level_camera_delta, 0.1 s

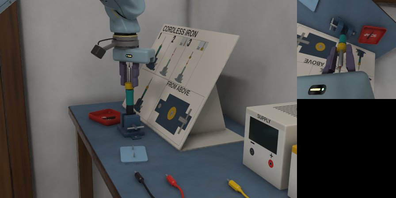R -60 219 1012, -1 100 -1, -87 0 49, 22. Camera 359, 0 26 97, 100 0 0

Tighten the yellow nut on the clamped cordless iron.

R505501505500557499478
